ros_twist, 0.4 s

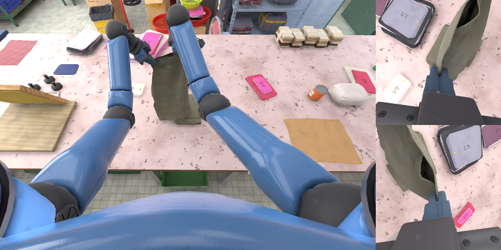R 748 30 526, 43 -1 -90, 89 -17 43, 3. L 751 174 483, 37 -37 -85, -91 -34 -25, 5. Base. Head 0 60. Camera 98 0 990, 50 0 -87, 0 -100 0

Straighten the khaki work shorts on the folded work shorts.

right_twist: {linear: {x: 0.014, y: -0.030, z: -0.007}, angular: {x: 0.00, y: -0.04, z: 0.02}}
right_gripper: {position: 0.000}
left_twist: {linear: {x: 0.017, y: -0.029, z: -0.006}, angular: {x: 0.01, y: -0.04, z: 0.00}}
left_gripper: {position: 0.000}
cmd_vel: {linear: {x: 0.000, y: 0.000}, angular: {z: 0.000}}
head: {pan: 0.00, tilt: 0.00}
